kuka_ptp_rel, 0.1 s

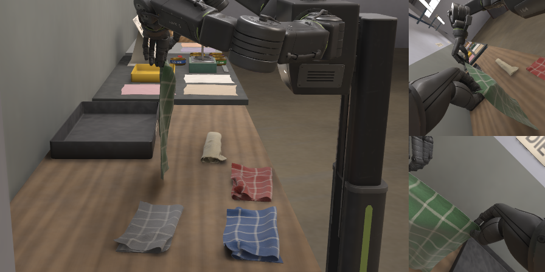R joints 126 44 -109 139 56 -72 97, 451 -81 360, 28 7 -96, 95 13 29, 0, tips 14 36 103, 18 47 105, 3 39 104, -10 38 102, -23 40 92. L joints 92 60 -79 110 127 -64 -49, 449 129 353, 7 -21 -97, 7 98 -21, 0, tips 13 -39 101, 17 -47 105, 3 -47 104, -11 -43 102, -24 -45 92. Torso joints 831. Base. Camera 380 1544 570, -3 -96 -27, -100 3 1

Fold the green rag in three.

R: PTP_REL {A1 0.96, A2 -0.86, A3 -1.15, A4 -0.03, A5 0.17, A6 -0.18, A7 0.89}
L: PTP_REL {A1 -0.47, A2 0.91, A3 -0.43, A4 2.16, A5 -2.62, A6 2.50, A7 -0.06}
